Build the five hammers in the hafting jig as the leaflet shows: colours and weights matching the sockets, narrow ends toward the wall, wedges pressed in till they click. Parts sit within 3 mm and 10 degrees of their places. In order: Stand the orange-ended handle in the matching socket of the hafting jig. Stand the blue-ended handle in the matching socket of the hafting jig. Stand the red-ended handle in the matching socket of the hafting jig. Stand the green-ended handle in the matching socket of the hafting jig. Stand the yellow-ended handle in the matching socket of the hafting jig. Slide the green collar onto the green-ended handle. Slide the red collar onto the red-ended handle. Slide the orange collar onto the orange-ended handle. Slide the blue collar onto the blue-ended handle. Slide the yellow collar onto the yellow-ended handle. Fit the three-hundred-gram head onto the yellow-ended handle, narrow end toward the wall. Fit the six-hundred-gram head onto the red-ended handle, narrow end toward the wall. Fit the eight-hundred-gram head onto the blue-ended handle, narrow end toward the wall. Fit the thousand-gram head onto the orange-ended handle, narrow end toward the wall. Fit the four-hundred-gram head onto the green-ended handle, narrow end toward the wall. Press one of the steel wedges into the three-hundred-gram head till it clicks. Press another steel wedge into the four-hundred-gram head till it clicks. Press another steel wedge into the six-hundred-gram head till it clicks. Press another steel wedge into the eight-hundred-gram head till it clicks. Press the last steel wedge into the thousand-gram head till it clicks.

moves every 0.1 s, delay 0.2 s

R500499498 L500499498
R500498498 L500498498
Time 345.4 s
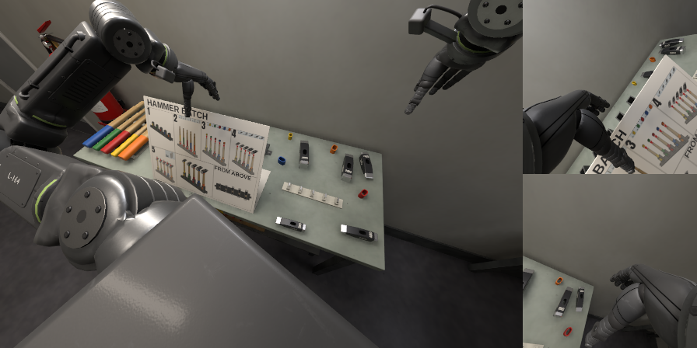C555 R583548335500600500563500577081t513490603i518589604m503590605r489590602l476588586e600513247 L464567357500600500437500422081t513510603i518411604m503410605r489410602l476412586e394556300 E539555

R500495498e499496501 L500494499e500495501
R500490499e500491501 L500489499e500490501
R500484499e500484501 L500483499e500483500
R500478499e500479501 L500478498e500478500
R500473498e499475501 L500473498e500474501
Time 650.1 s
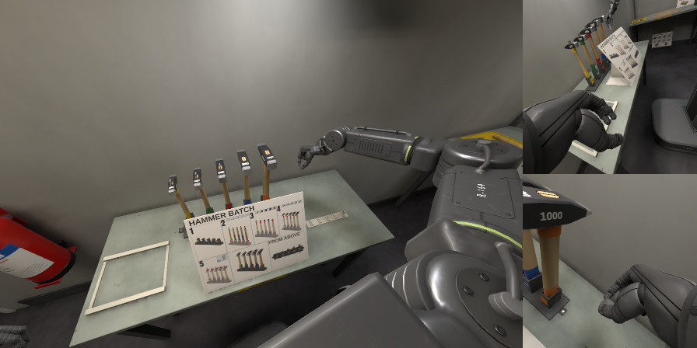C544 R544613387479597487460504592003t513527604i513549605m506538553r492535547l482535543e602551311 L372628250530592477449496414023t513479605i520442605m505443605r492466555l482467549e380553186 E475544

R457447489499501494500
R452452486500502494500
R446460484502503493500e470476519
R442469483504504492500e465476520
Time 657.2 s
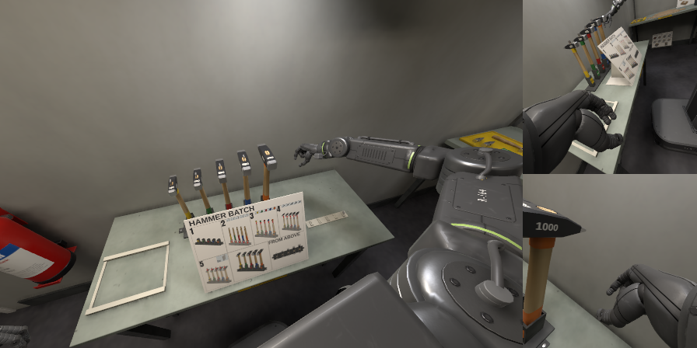C544 R544617392465593509460477589015t513520604i512559605m505536562r492534556l482532550e605555308 L372628250531592477449496414023t513479605i520442605m505443605r492466555l482467549e380554186 E475544

R539557485503505492500
R541555484501505491500e501518495
R543553483500505491500e503523491
R545551483499505491500e502526490
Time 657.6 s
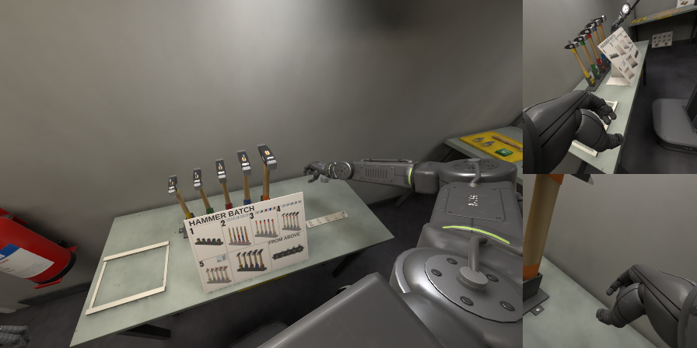C544 R557638388474595515463475590015t513520604i512559605m505536562r492534556l482532550e606560306 L372628250531592477449496414023t513479605i520442605m505443605r492466555l482467549e380554186 E475544

R545547484498505491500e503529485
R545543484497505491500e504534480
R549540484495505491500e504537475
R555539482494505492500e502536475
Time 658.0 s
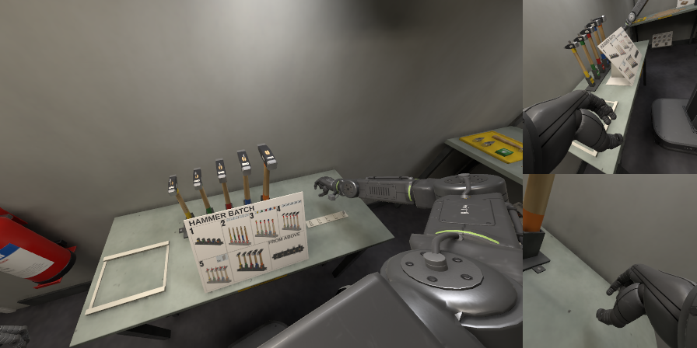C544 R571655382484598516466480592015t513520604i512559605m505536562r492534556l482532550e607568303 L372628250531593477449496414023t513479605i520442605m505443605r492466555l482467549e380554186 E475544

R559535482493505493500e499532479
R560531482491505493500e496527485
R553524486491504494500e494521492
R542518490492503496500e492516498
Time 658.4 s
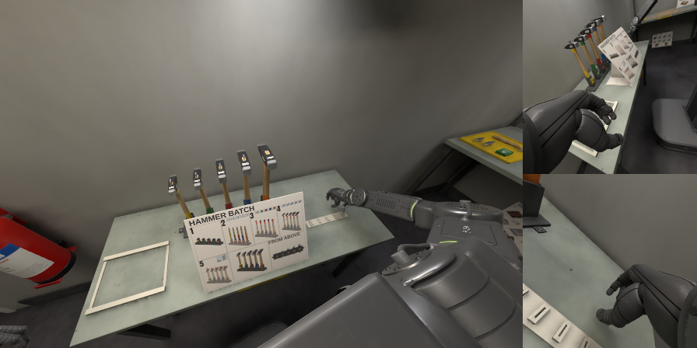C544 R589669377495599509469489595015t513520604i512559605m505536562r492534556l482532550e608580295 L372628250531593477449496414023t513479605i520442605m505443605r492466555l482467549e380554186 E475544

R526510494e494510501
R513504497498501499500e496505501
hold
hold
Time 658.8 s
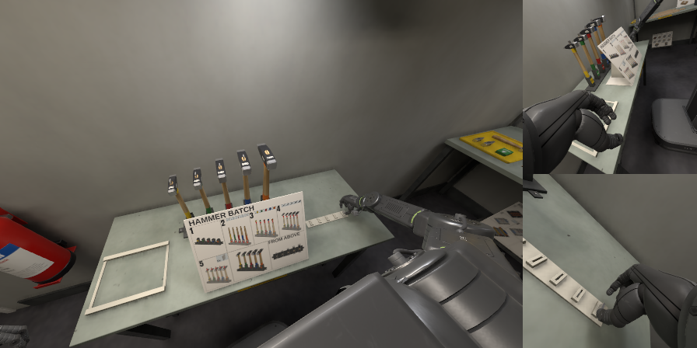C544 R605676372500600500473500596015t513520604i512559605m505536562r492534556l482532550e606586292 L371628250530593477449496414023t513479605i520442605m505443605r492466555l482467549e380554186 E475544

hold
hold
hold
hold
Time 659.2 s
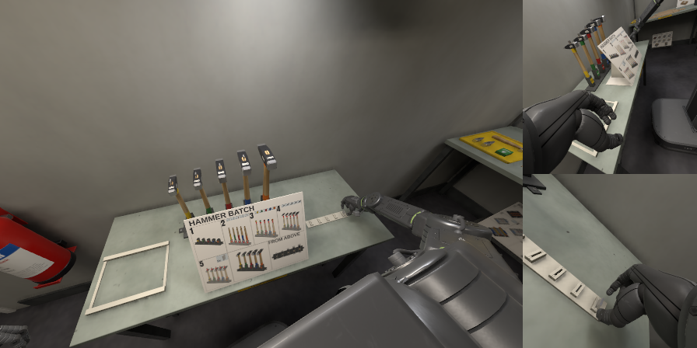C544 R606676372500600499473501596015t513520604i512559605m505536562r492534556l482532550e605587292 L372628250530593477449496414023t513479605i520442605m505443605r492466555l482467549e380554187 E475544

R499499499
hold
hold
hold
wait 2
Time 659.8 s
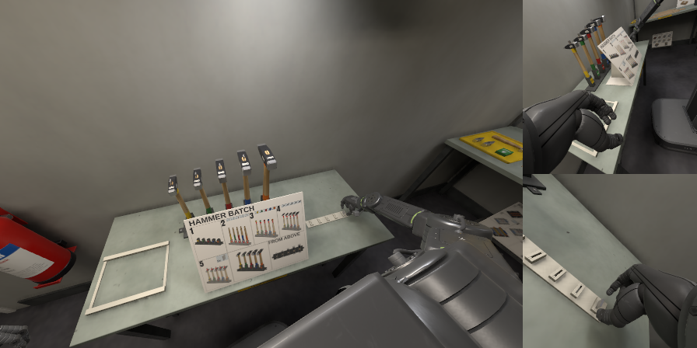C544 R605676372500600499473501596015t513520604i512559605m505536562r492534556l482532550e606587292 L372628250530592477449496414023t513479605i520442605m505443605r492466555l482467549e380554186 E475544

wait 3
R500506500500499500500t500505500i500494500
R500513500
R500513500i501494500
Rt500504500i501494500
Ri501494500
R500499499t500504500i500494500
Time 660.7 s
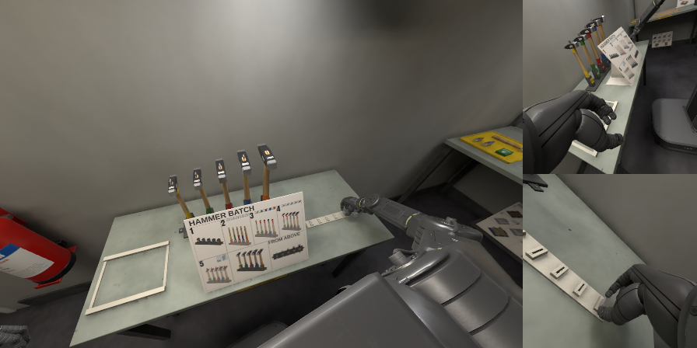C544 R605679372500600499472501596008t513524604i513554606m505536562r492534556l482532550e603591293 L372628250530593477449496414023t513479605i520442605m505443605r492466555l482467549e380554187 E475544

Rt500501500i500497499
Rt500506498i501492497m500500499r500500499l500501499
Rt501511496i502488495m500500497r500500497l500500498
R500498499t501514495i502487495
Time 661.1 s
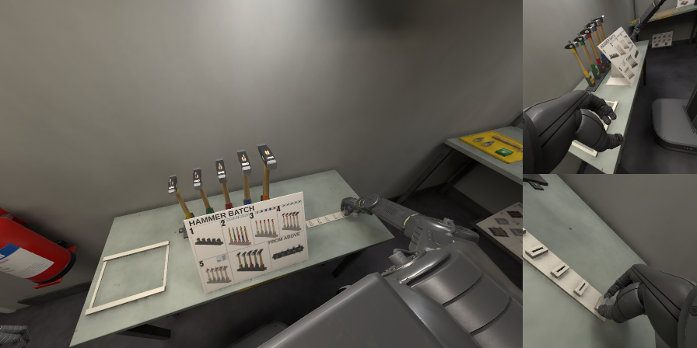C544 R605680372500600499472501596005t513526605i513550606m505536562r492534556l482532550e602591293 L372628250530593477449496414023t513479605i520442605m505443605r492466555l482467549e380554186 E475544

R500489500i502487495m500500497l501500498
R496480502501500501500m500500497r500500498l501500498
R482480510500500506500r500500498
R465486519499500511500m500500497r500500498l500500498
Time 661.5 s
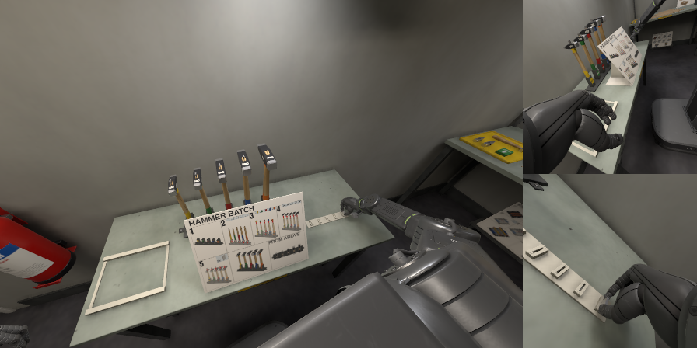C544 R605679372500600499472501596003t512527604i513549605m505537559r492534553l482533548e603590293 L372628250531592477449496414023t513479605i520442605m505443605r492466555l482467549e380554186 E475544

R452488528498499515500
R446486532497499515500t502513496m500500498r500500498l500500498
R445480532496499515500m500500498r500500498
R446474530496498513500
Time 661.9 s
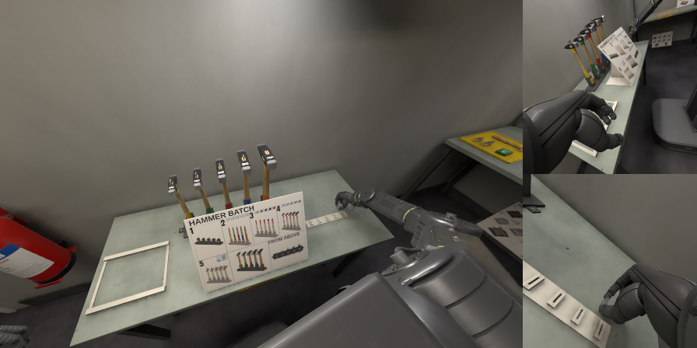C544 R598674377493600499472499596003t512527604i513549605m505537556r492534551l483533546e602589296 L371628250530593477449496414023t513479605i520442605m505443605r492466555l482467549e380554187 E475544

R448469529496498512500m500501498r499501498l500501499
R449465527496498511500
R451462527496498510500
R452459525495497509500e480486525
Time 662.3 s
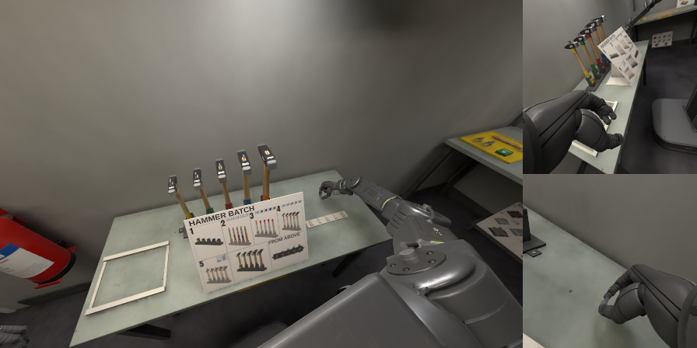C544 R576666388474596493470499595003t513527604i513549605m505537554r492534549l482533544e594590304 L372628250530592477449496414023t513479605i520442605m505443605r492466555l482467549e380554186 E475544

R454456524495497507500
R456453522495497506500
R457451520496497505500
R458449518496497505500
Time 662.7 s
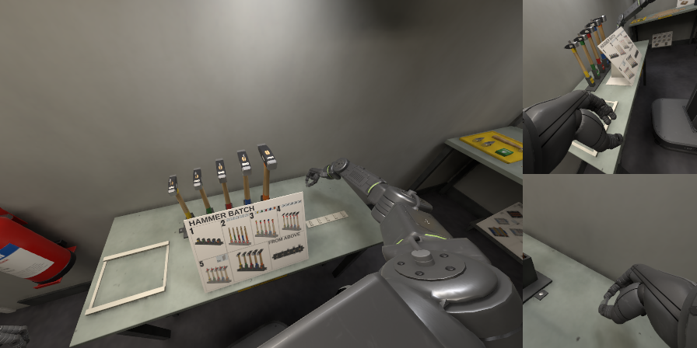C544 R559652398464593487468501595004t513527604i513549605m505538553r491535548l482534544e587586312 L372628250530592477449496414023t513479605i520442605m505443605r492466555l482467549e380554186 E475544

R459448517496497504500
R460447515496497503500
R461445514497497502500
R462444511497497501500
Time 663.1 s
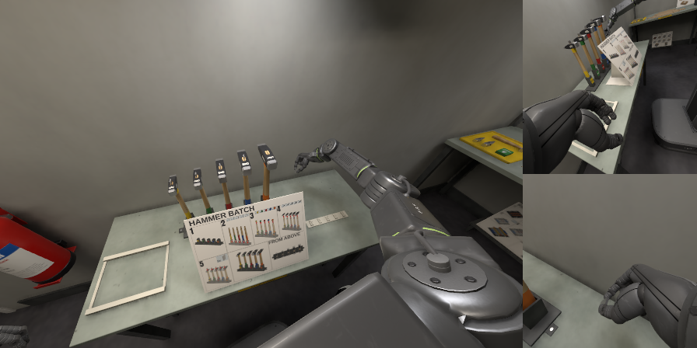C544 R544635404460590481464504593004t513527604i513549605m505538553r491535548l482534544e581580320 L372628250530592477449496414023t513479605i520442605m505443605r492466555l482467549e380553186 E475544

R463443509497497500500
R464442506497497499500
R464441503498497498500
R465440500499498496500e482468512
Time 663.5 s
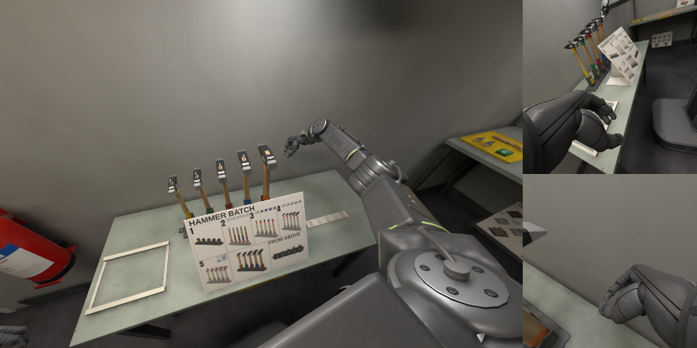C544 R531616409459588476461507592004t513527604i513549605m505538553r491535548l482534544e574572326 L372628250531592477449496414023t513479605i520442605m505443605r492466555l482467549e380553186 E475544

R466440495500498494500
R467440489502499492500
R469444479504500489500
R472450469507502485500e510476500
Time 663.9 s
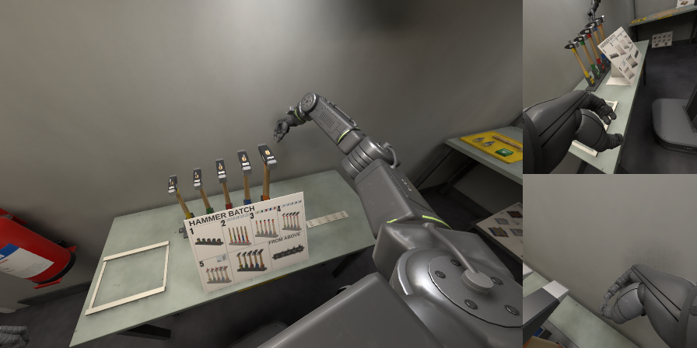C544 R519596410464589473459511590004t513527604i513549605m505538553r491535548l482534544e568562330 L372628250531592477449496414023t513479605i520442605m505443605r492466555l482467549e381553186 E475544

R479467460510503483500e523476495
R486485453512505482500e529478492
R494507450513505484500e531488489
R500520451512506485500e528492490
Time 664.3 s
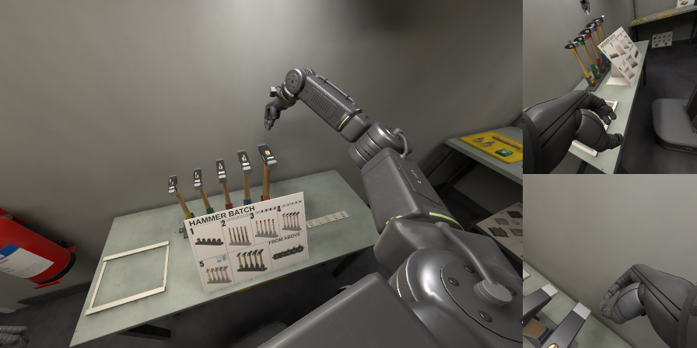C544 R509579401479596480462511592004t513527604i513549605m505538553r491535548l482534544e571554330 L372628250531592477449496414023t513479605i520442605m505443605r492466555l482467549e381553186 E475544

R503526460510505489500e522498491
R504524471507504492500e513500494
R503517483504502496500
hold
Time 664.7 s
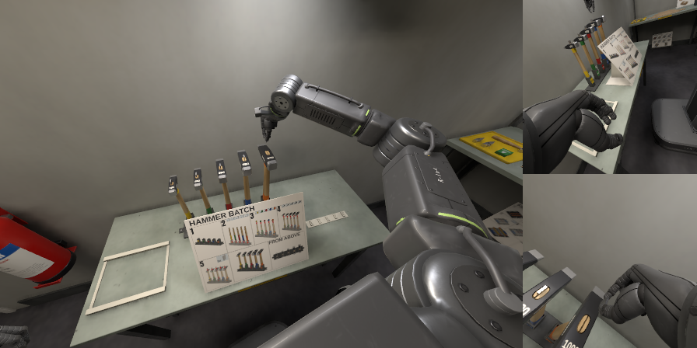C544 R508582388495600495469503595004t513527604i513549605m505538553r491535548l482534544e581550326 L372628250531592477449496414023t513479605i520442605m505443605r492466555l482467549e381554186 E475544

R502503497
hold
hold
hold
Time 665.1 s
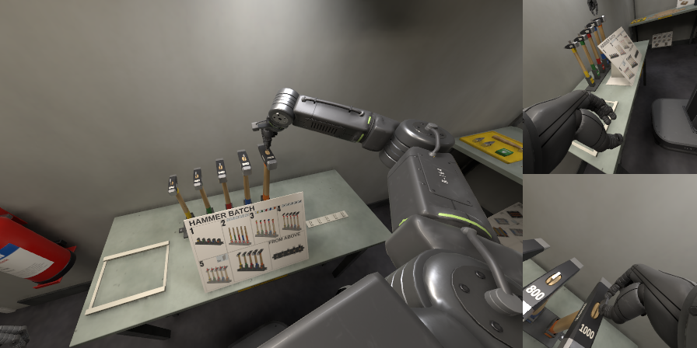C544 R508587382500600500472500596004t513527604i513549605m505538553r491535548l482534544e583550325 L372628250531592477449496414023t513479605i520442605m505443605r492466555l482467549e381553186 E475544

hold
hold
R502500499
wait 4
R501500499500500499500
hold
hold
